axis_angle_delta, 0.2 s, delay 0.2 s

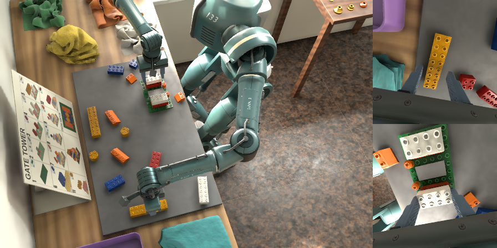R 315 -3 66, -1 1 -100, 100 -8 -1, 63. L 501 484 58, -1 0 -100, -13 -99 0, 50. Base. Camera 626 933 1373, -23 -45 -86, -92 38 5

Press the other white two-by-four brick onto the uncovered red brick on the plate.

right position: 0.2 -0.1 -0.1; rotation: -0.57 -0.45 -0.69 0.7; gripper: 5.3
left position: 0.0 0.0 0.0
base: 0.0 0.0 0.0
